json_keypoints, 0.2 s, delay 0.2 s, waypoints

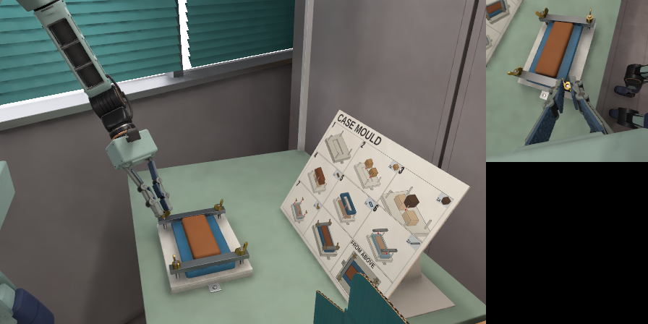R 402 119 77, 31 -53 -79, -87 -50 -1, 14. Base. Camera 341 -709 568, 28 86 -42, 95 -31 -1
{"arm": {"points": [365.2, 181.6, 172.5, 417.0, 127.0, 77.5, 387.6, 110.2, 77.2]}, "base": [0.0, 0.0, 0.000]}

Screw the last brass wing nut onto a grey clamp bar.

{"arm": {"points": [365.0, 181.9, 168.8, 424.1, 131.5, 73.9, 380.0, 105.8, 73.8]}, "base": [0.4, 0.0, 0.000]}
